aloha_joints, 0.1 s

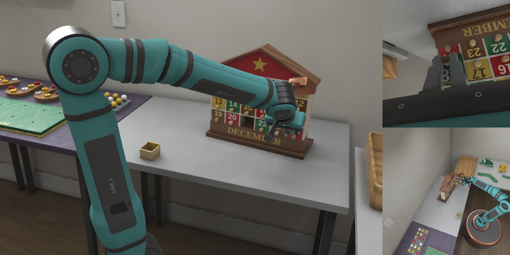R joints 34 -14 127 43 37 -64, 567 -230 138, 70 3 -72, -4 100 0, 13. Base. Camera -545 -535 671, 77 47 -43, 52 -85 1
[0.592, -0.248, 2.211, 0.744, 0.653, -1.117, 0.11, 0.000, 0.000, 0.000]

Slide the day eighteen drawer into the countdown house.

[0.555, -0.210, 2.180, 0.734, 0.625, -1.086, 0.08, 0.000, 0.000, 0.000]
